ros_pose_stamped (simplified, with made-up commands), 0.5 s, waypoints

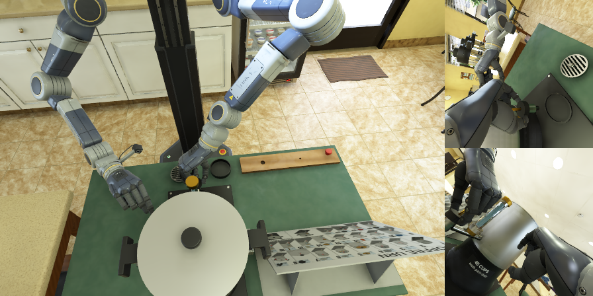R 569 -80 186, 68 41 -61, 39 50 77, 27, tips 15 18 124, 15 76 125, 6 43 74, -10 40 66, -22 39 60. L 482 53 162, 43 5 -90, -11 99 0, 18, tips 15 -23 124, 15 -69 125, 6 -44 66, -10 -40 59, -21 -40 54. Base. Camera 830 113 807, -59 4 -81, 10 100 -2
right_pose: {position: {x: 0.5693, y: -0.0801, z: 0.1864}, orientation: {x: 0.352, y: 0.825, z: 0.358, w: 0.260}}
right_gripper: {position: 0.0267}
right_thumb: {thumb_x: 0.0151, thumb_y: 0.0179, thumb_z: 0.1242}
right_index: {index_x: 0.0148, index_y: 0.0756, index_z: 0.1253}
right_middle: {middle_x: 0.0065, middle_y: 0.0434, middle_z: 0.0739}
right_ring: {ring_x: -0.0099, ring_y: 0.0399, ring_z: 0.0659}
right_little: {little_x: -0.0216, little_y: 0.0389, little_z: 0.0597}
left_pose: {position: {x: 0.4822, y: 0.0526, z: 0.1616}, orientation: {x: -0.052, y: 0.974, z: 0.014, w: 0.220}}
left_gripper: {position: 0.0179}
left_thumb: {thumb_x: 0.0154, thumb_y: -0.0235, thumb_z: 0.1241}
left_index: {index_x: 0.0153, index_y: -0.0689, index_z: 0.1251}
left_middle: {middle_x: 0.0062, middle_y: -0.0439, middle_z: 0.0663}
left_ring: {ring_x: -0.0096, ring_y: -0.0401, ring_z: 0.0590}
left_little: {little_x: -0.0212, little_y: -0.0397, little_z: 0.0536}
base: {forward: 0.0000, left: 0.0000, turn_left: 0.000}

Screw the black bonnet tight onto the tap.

right_pose: {position: {x: 0.5694, y: -0.0808, z: 0.1863}, orientation: {x: 0.352, y: 0.825, z: 0.358, w: 0.259}}
right_gripper: {position: 0.0265}
right_thumb: {thumb_x: 0.0149, thumb_y: 0.0174, thumb_z: 0.1242}
right_index: {index_x: 0.0146, index_y: 0.0760, index_z: 0.1252}
right_middle: {middle_x: 0.0065, middle_y: 0.0434, middle_z: 0.0732}
right_ring: {ring_x: -0.0100, ring_y: 0.0399, ring_z: 0.0657}
right_little: {little_x: -0.0217, little_y: 0.0397, little_z: 0.0589}
left_pose: {position: {x: 0.4834, y: 0.0550, z: 0.1615}, orientation: {x: 0.446, y: 0.869, z: -0.097, w: 0.193}}
left_gripper: {position: 0.0029}
left_thumb: {thumb_x: 0.0153, thumb_y: -0.0347, thumb_z: 0.1219}
left_index: {index_x: 0.0164, index_y: -0.0598, index_z: 0.1231}
left_middle: {middle_x: 0.0062, middle_y: -0.0444, middle_z: 0.0629}
left_ring: {ring_x: -0.0101, ring_y: -0.0414, ring_z: 0.0567}
left_little: {little_x: -0.0213, little_y: -0.0409, little_z: 0.0512}
base: {forward: 0.0000, left: -0.0001, turn_left: 0.000}
